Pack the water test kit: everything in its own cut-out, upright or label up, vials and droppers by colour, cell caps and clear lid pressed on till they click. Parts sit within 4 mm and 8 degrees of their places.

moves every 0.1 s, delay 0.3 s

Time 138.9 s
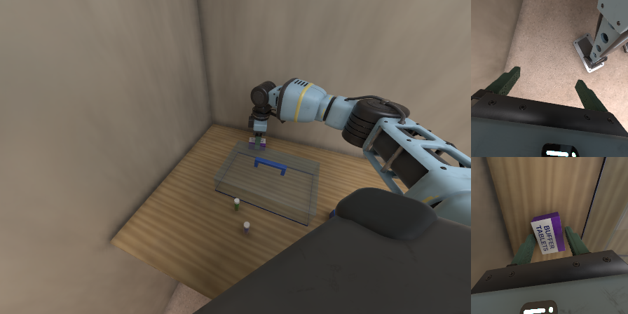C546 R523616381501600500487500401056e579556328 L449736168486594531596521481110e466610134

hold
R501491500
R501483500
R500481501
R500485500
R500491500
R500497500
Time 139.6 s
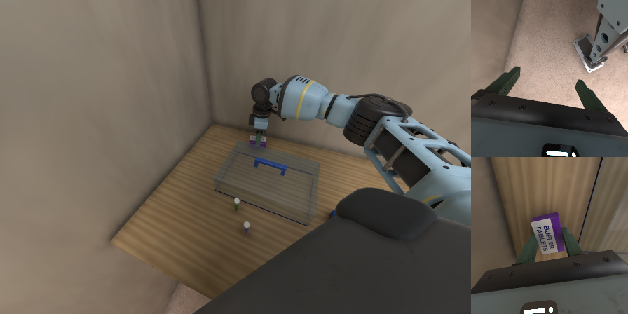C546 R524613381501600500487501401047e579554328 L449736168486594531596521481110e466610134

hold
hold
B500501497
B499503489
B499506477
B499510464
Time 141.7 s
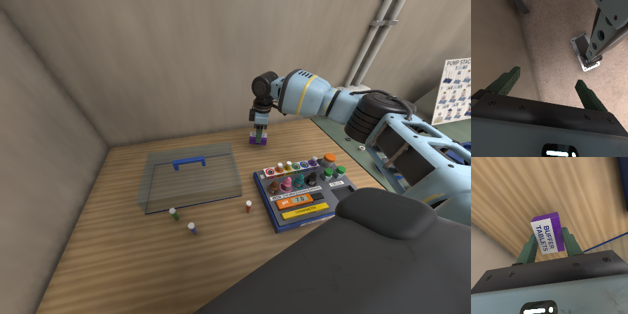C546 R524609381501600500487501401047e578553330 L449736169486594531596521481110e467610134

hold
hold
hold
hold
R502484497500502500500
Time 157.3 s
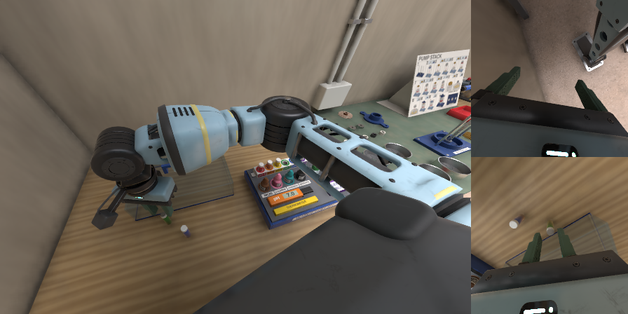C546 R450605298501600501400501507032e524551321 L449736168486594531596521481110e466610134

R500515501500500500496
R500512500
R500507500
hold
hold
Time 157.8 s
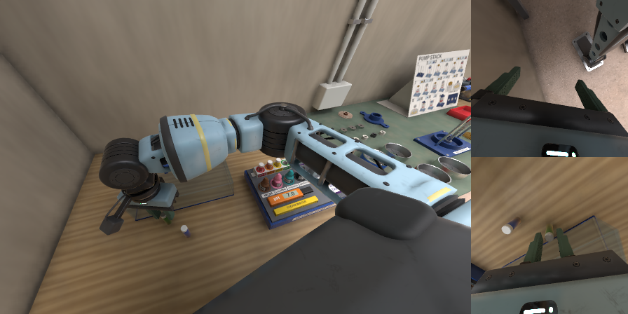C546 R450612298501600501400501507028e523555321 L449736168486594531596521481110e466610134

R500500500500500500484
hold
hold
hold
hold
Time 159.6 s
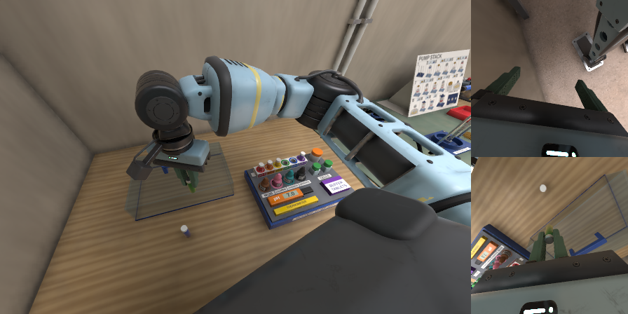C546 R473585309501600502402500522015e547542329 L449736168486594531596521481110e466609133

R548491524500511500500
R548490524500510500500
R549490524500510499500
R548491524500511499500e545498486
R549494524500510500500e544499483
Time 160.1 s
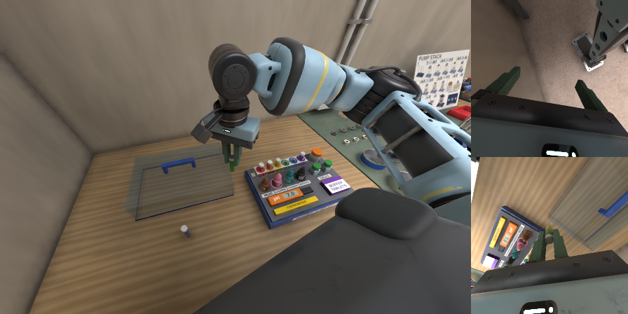C546 R500580322500600501409500542015e575541329 L449736168486594531596521481110e466610134

R549498525500509500500e542501481
R548506524500509500500
R545515523501508500500
R535529518501506500500
R524538513500504499500
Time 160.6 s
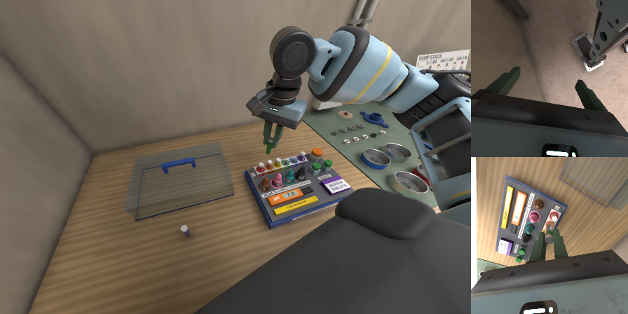C546 R526576335501600500418500558015e599541320 L449736168486594531596521481110e466609134

R513536507500502499500
R504527502
R500515500
R500505500
hold
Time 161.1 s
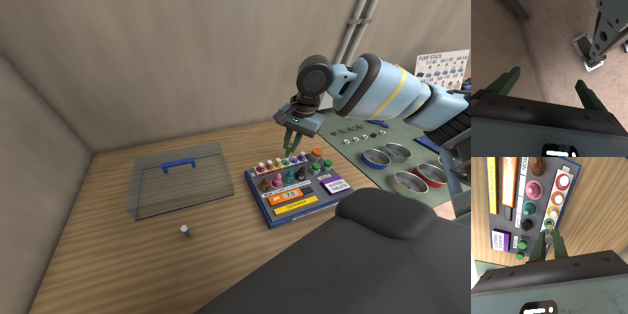C546 R543591343501600500425501566015e612547312 L449736168486594531596521481110e466610134

hold
R500502499
R500506499
R501510500
R501512500
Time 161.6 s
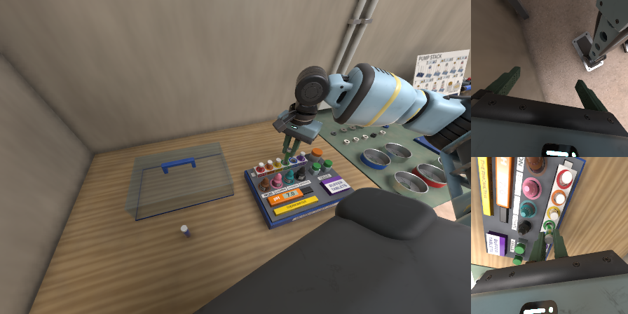C546 R543595343501600501425500566015e613548312 L449736168486594531596521481110e466610134

R500514500
R500516500
R500514500499501500500
R500508500
R500504500
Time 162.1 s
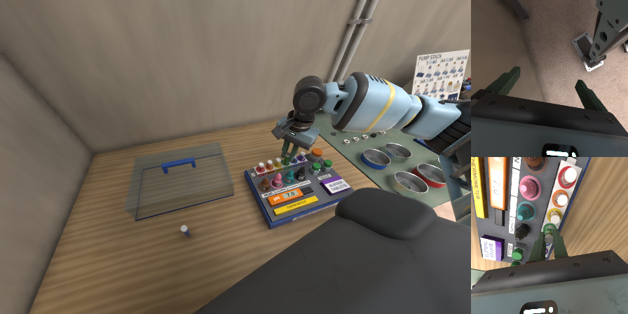C546 R543601343501600501425500566015e613549311 L449736168486594531596521481110e466610134

hold
hold
hold
R500499500500500500510
R500499500500500500507
hold
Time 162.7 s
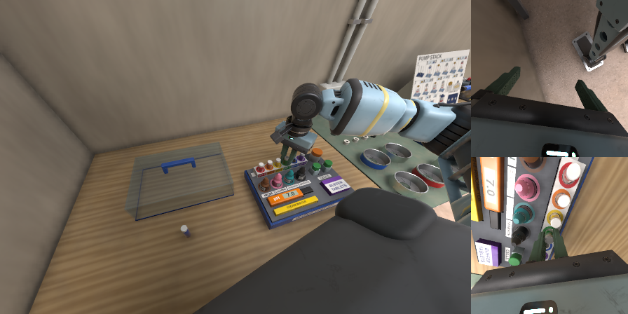C546 R543604343501600500425501566015e613550311 L449736168486594531596521481110e466610134

hold
R500492500e501493500
R500476499e501489500
R495464495500499500500e496490503
R486462490500497500500
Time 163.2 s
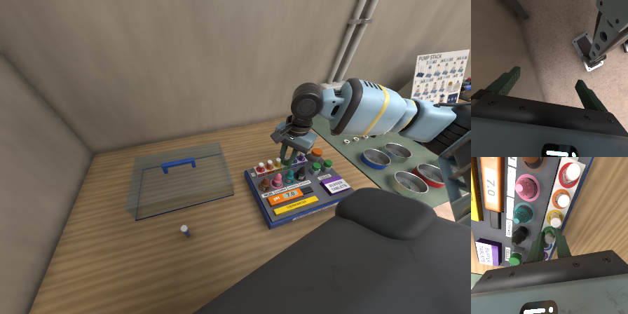C546 R543604343501600500425501566022e613550311 L449736168486594531596521481110e466609134

R475470483500494500500
R464483474500491500500
R457493469500488500510
R455498468499485500500e463497521
R455499468499484500500e459497520
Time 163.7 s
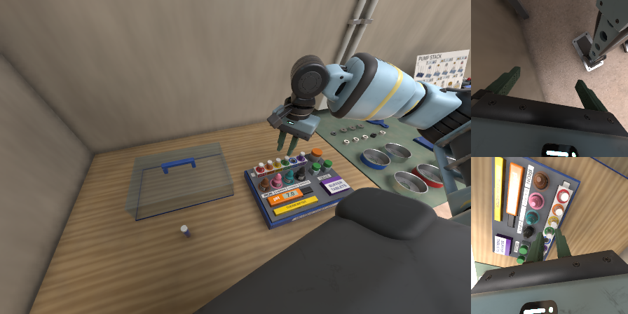C546 R536587338501600501421500562022e610546314 L449736168486594531596521481110e466610134

R456500468500483500500e457497518
R455500468500482501500e455498516
R455501468499482501500e452498513
R456500468499482500500e449498511 Le500500500
R455501468500481501500e446497507
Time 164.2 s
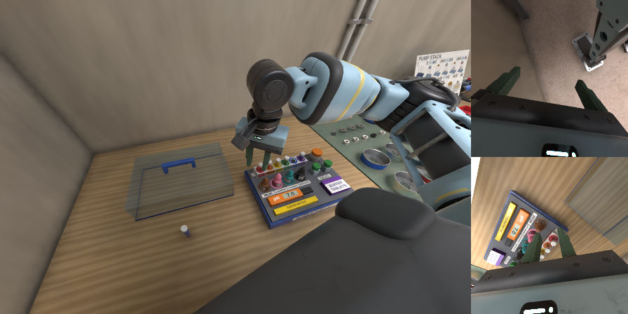C546 R511586320501600501407501536032e589544325 L449736169486594531596521481110e466610134

R456503468500482501500
R455501469500483501500
R456505469500485500500
R456509469500486500500
R461518472499488501500
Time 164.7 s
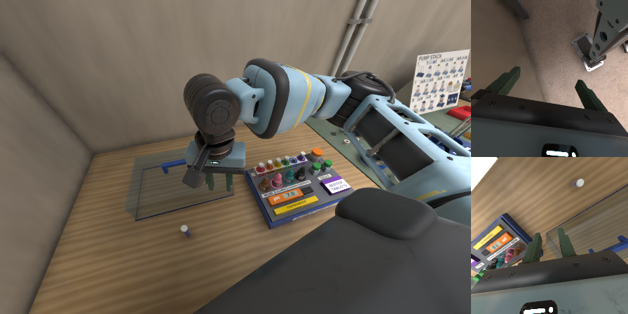C546 R487587303500600501400500503032e562543330 L449736169486594531596521481110e466609134

R470529479499492501500
R482534488500496501500
R492532495e493514497
R499522499
R501510500
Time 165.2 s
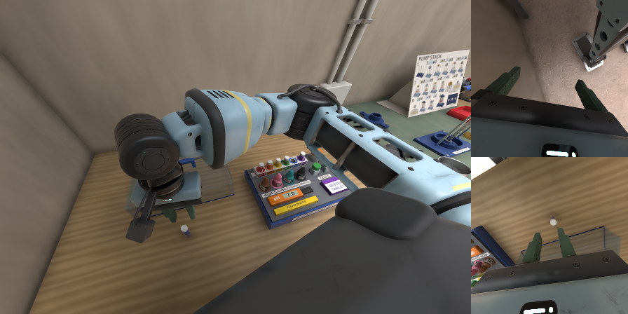C546 R467597289500600500402500482032e536547326 L449736168486594531596521481110e466609134

hold
hold
R499505501501500499500
R498511501
R498516500
R500517500500500500496
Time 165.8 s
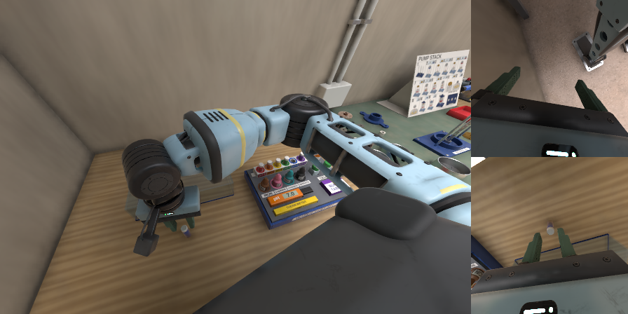C546 R466605289500600500402500482032e534552326 L449736169486594531596521481110e466610134

R500514500
R500509500
R500505500
hold
R500500500
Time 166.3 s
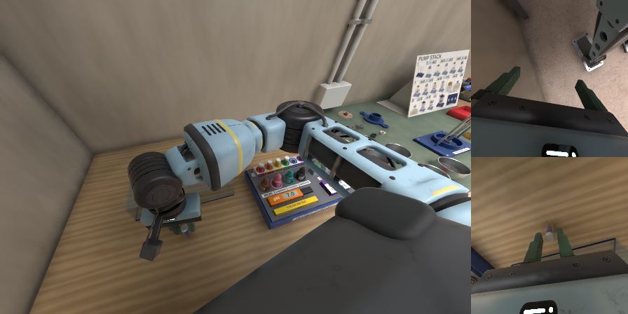C546 R466612289501600501402501482028e533556325 L449736169486594531596521481110e466610134

R500500500500500500484
hold
hold
hold
hold
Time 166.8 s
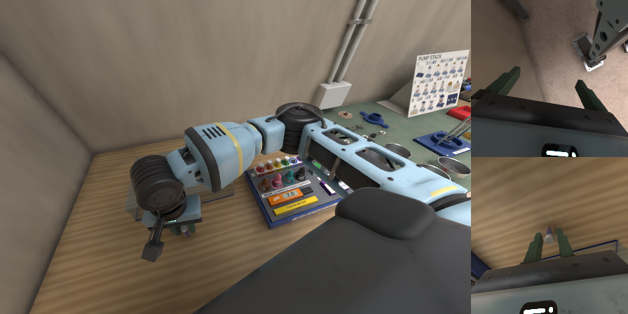C546 R466613289501600501402501482026e533557325 L449736169486594531596521481110e466610134

hold
R501484501
R503468503500501500500
R511458507500503500500
R520457513500505500500e522474508
R529462520500508500500
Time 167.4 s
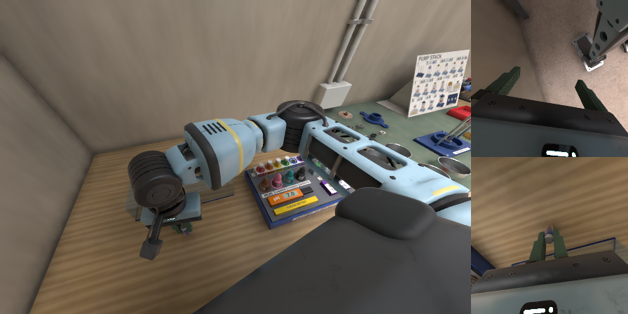C546 R466609289500600501402501482015e534556325 L449736168486594531596521481110e466610134

R536469524500510499500
R541477527500512499500
R543482529500513500500
R544486530500514500500
R544488530500514499500e551493497
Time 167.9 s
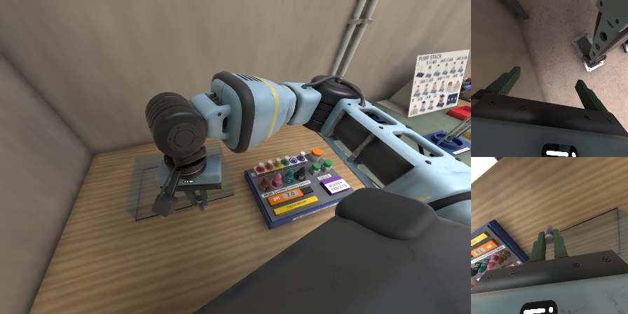C546 R480589298501600501400501495015e547544329 L449736169486594531596521481110e466610134

R544490530500515499500
R544490530500515500500
R545490530500515500500
R545490530500515499500
R544490530500515499500
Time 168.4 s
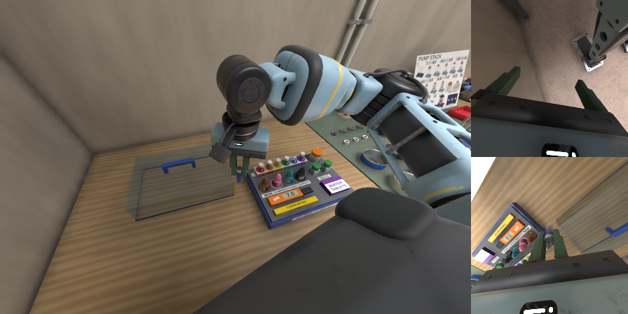C546 R504582315501600501402500522015e576542329 L449736168486594531596521481110e466610134

R544491530501515500500
R544494531501514500500
R545498531500513499500e532500481
R543506530500513499500e530501480
R541516528501512500500
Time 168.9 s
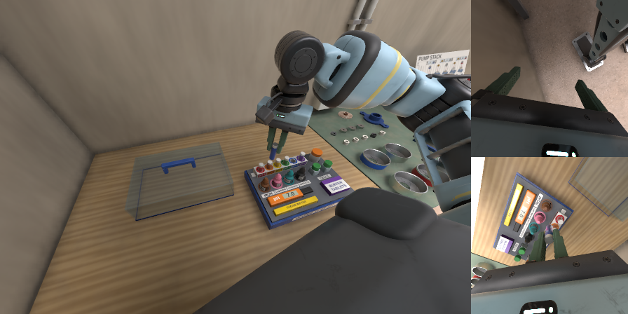C546 R528577331500600501412500548015e600542320 L449736169486594531596521481110e466610134

R532529522501508500500
R522538516500505500500
R512536509500503500500
R504527503
R500514500
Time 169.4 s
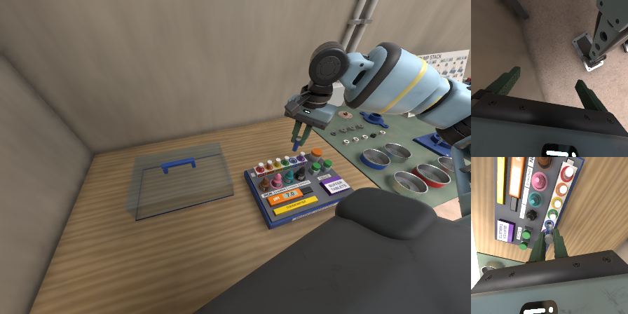C546 R549585344501600500423500564015e615544310 L448736169486594531596521481110e466610134

hold
hold
hold
R500503499
R500506499499500499500
R501509500
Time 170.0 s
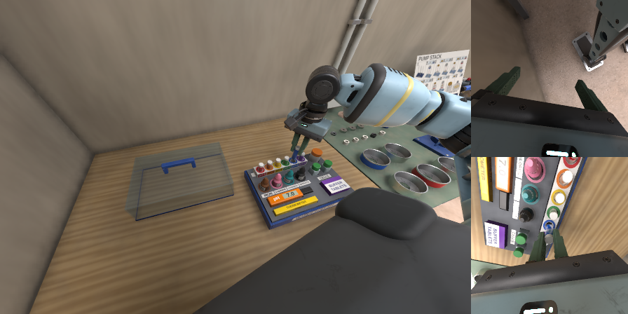C546 R551595346501600500425500566015e618547308 L449736169486594531596521481110e466610134

R501511501
R500515500
R500516500
R500513500
R500508500
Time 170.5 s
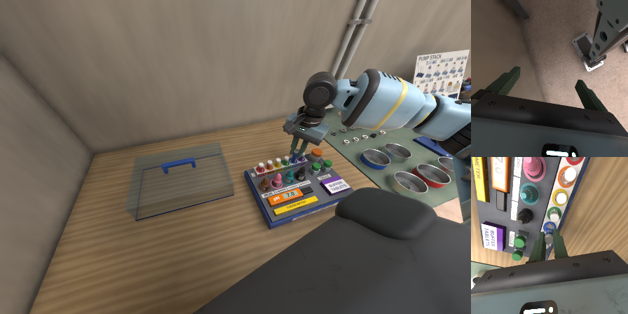C546 R551599346502600500425502566015e617548308 L449736168486594531596521481110e466610134

R500504500
hold
R500500500
hold
R500500500500501500510
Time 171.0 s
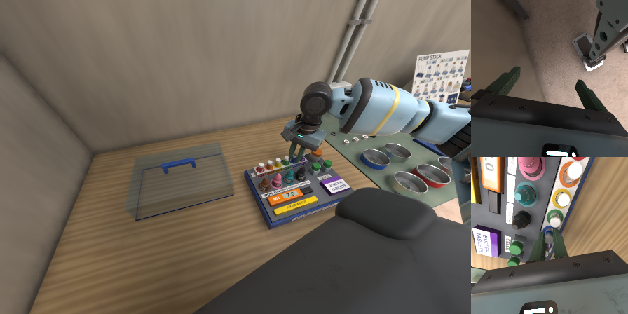C546 R551605346502600500425502566015e618550308 L449736169486594531596521481110e466610134

R500500500500501500507
hold
hold
R500497500
R500483499500499500500
R497468499500498500500
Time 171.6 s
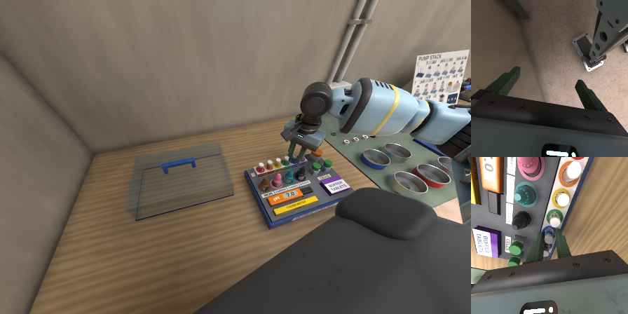C546 R551605346502600500425502566022e618550308 L449736169486594531596521481110e466610134

R487461498500492500500e489489510
R473461497500485500500
R460471495500475500500
R452483494500468500510
R452492494500465500500
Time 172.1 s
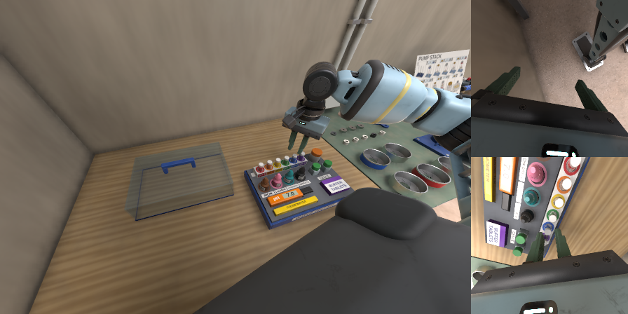C546 R547591345502600500420501560022e616547309 L449736169486594531596521481110e466609134

R453496494500463501500e463496520
R456499495500463501500
R458500495501464501500
R459501495501464501500
R459500495500463501500
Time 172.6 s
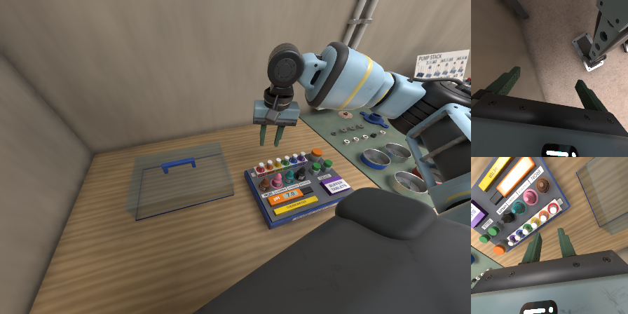C546 R520584342501600500400501496032e593544323 L449736169486594531596521481110e466610134

R460500495500463500500e464497509
R460500496500463500500
R460500496500464501500
R459501495500464501500
R458501495501463501500
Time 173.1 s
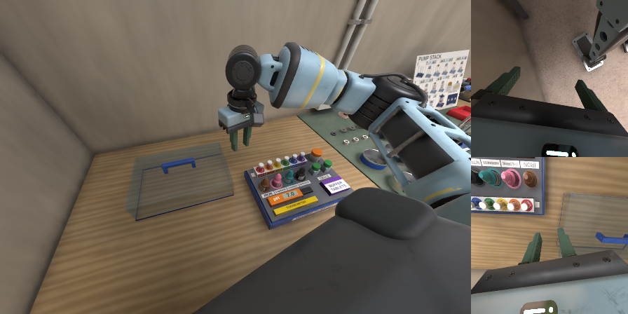C546 R501584340501600501421501439032e578544328 L449736169486594531596521481110e466610134

R456501494501463501500e459497500
R454501494500463501500e456496497 Le499500499
R451502494500464500500e451498493
R449504495501467501500e450499490
R451511494501471501500e453502488
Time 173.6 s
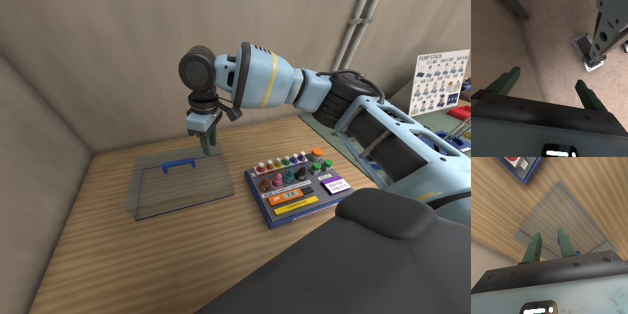C546 R478584337500600500477500403032e556543330 L449735168486594531596521481110e466609133

R465514496501480501500
R481515498501490500500
R493510500
R498504500500499500500
hold
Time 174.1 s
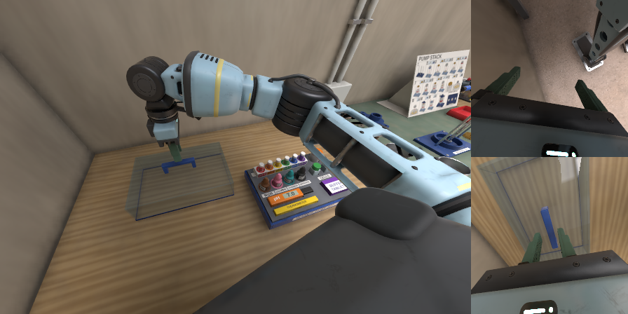C546 R455589334500600500527500404032e532544325 L449736169486594531596521481110e466610134

hold
R501508500501500500500
R500516501501500499500
R500522500
R500522500500500500496
